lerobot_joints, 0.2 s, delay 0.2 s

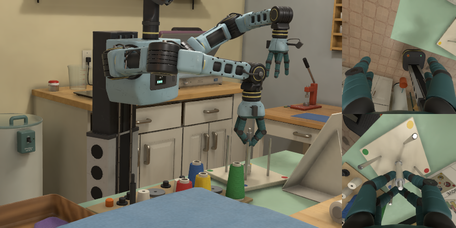R joints 101 32 -104 91 98 -79 22, 508 -112 133, 2 2 -100, 81 58 3, 10, tips 18 -12 131, 19 14 131, -19 5 128, -19 -7 128. L joints 142 57 -124 99 117 -98 126, 449 300 315, 0 0 -100, 0 -100 0, 112, tips 19 66 131, 19 -66 131, -19 -66 131, -19 66 131. Torso joints 710. Base. Camera 1075 -1655 524, -48 86 -19, 87 49 3
{"right_j1.pos": 100.7, "right_j2.pos": 31.6, "right_j3.pos": -104.5, "right_j4.pos": 91.2, "right_j5.pos": 98.2, "right_j6.pos": -79.4, "right_j7.pos": 22.1, "right_grip.pos": 9, "right_thumb_x.pos": 18.5, "right_thumb_y.pos": -12.1, "right_thumb_z.pos": 130.7, "right_index_x.pos": 18.6, "right_index_y.pos": 13.9, "right_index_z.pos": 131.2, "right_middle_x.pos": -18.6, "right_middle_y.pos": 4.6, "right_middle_z.pos": 128.4, "right_ring_x.pos": -18.6, "right_ring_y.pos": -6.6, "right_ring_z.pos": 128.5, "left_j1.pos": 141.8, "left_j2.pos": 56.8, "left_j3.pos": -123.6, "left_j4.pos": 98.6, "left_j5.pos": 117.4, "left_j6.pos": -97.9, "left_j7.pos": 125.6, "left_grip.pos": 100, "left_thumb_x.pos": 18.6, "left_thumb_y.pos": 66.1, "left_thumb_z.pos": 131.0, "left_index_x.pos": 18.6, "left_index_y.pos": -66.1, "left_index_z.pos": 131.0, "left_middle_x.pos": -18.6, "left_middle_y.pos": -66.1, "left_middle_z.pos": 131.0, "left_ring_x.pos": -18.6, "left_ring_y.pos": 66.1, "left_ring_z.pos": 131.0, "t1.pos": 710.4, "forward.pos": 0.0, "left.pos": 0.0, "turn_left.pos": 0.0}

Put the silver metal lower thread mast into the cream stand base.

{"right_j1.pos": 103.9, "right_j2.pos": 32.4, "right_j3.pos": -107.8, "right_j4.pos": 96.8, "right_j5.pos": 98.7, "right_j6.pos": -78.6, "right_j7.pos": 90.0, "right_grip.pos": 0, "right_thumb_x.pos": 18.6, "right_thumb_y.pos": 0.3, "right_thumb_z.pos": 125.5, "right_index_x.pos": 18.6, "right_index_y.pos": -7.9, "right_index_z.pos": 120.6, "right_middle_x.pos": -18.6, "right_middle_y.pos": -6.6, "right_middle_z.pos": 122.4, "right_ring_x.pos": -18.6, "right_ring_y.pos": 4.3, "right_ring_z.pos": 123.2, "left_j1.pos": 141.8, "left_j2.pos": 56.8, "left_j3.pos": -123.6, "left_j4.pos": 98.6, "left_j5.pos": 117.4, "left_j6.pos": -98.0, "left_j7.pos": 125.6, "left_grip.pos": 100, "left_thumb_x.pos": 18.6, "left_thumb_y.pos": 66.1, "left_thumb_z.pos": 131.0, "left_index_x.pos": 18.6, "left_index_y.pos": -66.1, "left_index_z.pos": 131.0, "left_middle_x.pos": -18.6, "left_middle_y.pos": -66.1, "left_middle_z.pos": 131.0, "left_ring_x.pos": -18.6, "left_ring_y.pos": 66.1, "left_ring_z.pos": 131.0, "t1.pos": 710.0, "forward.pos": 0.1, "left.pos": 0.2, "turn_left.pos": 0.0}
